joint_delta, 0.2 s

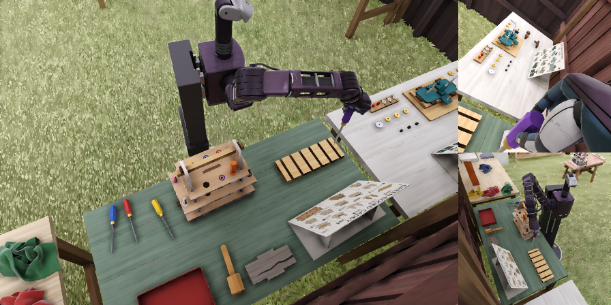R joints 11 147 -18 102 -23 45 168, 402 -366 523, 2 8 -100, 100 0 1, 12, tips 13 22 104, 13 54 105, 6 38 53, -8 36 47, -19 35 43. Torso joints 767. Base. Camera -158 -855 1300, 13 48 -87, 97 -25 1

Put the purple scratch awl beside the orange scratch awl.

R501501500500500500500488t501512497i502487496m500500500r500500500l500500500 B500501497
